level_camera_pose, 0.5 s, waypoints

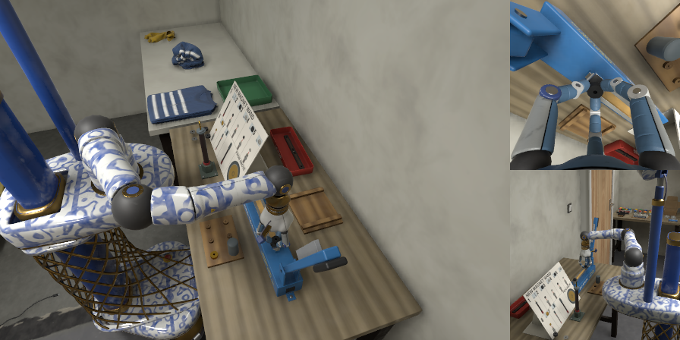R 46 776 508, 0 100 -1, -50 1 87, 19, tips 0 -17 146, 16 9 145, -15 9 146. Base. Camera 1642, -2 69 72, 100 2 0
R511694377500600499450501587019t500500500i500500500m500500500 B500500500

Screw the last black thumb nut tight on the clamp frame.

R511694377500600500553500585005t500512494i484492491m515490491
